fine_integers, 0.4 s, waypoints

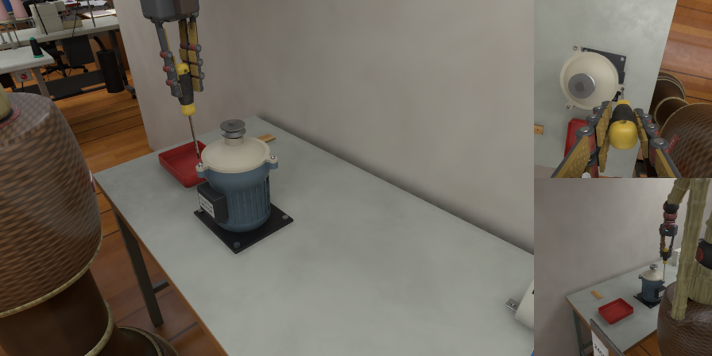R 423 -97 385, 0 0 -100, -89 -45 0, 31. Base. Camera 278 -806 623, 33 76 -55, 90 -43 -5
42308,-9657,38474,26753,-16409,-55,3080,0,0,0

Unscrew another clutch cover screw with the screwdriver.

42896,-9678,38468,16199,-26879,-95,0,6,-1,0
